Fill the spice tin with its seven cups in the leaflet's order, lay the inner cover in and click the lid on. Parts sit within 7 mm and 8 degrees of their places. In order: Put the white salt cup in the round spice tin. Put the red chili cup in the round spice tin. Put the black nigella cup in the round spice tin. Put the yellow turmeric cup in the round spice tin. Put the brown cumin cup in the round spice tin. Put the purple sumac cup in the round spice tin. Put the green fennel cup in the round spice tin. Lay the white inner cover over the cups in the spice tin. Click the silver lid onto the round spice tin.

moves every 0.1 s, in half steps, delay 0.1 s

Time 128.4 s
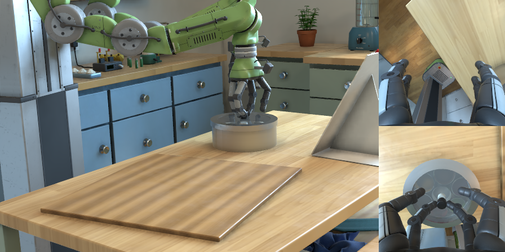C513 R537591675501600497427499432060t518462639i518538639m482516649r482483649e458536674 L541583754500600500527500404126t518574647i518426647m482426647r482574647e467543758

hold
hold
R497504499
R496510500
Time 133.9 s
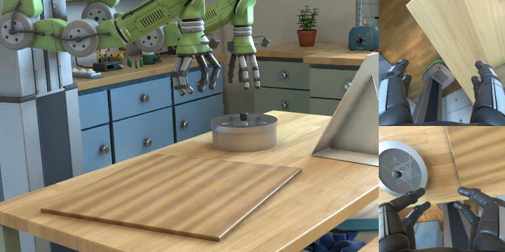C513 R502572661501600498427500432060t518462639i518538639m482533647r482467647e428535669 L540583754500600500527500404126t518574647i518426647m482426647r482574647e467543758

hold
hold
hold
hold
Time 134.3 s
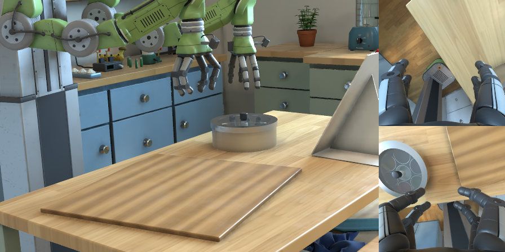C513 R502572661501600498427500432060t518462639i518538639m482533647r482467647e428535669 L540583754500600500527500404126t518574647i518426647m482426647r482574647e467543758

done
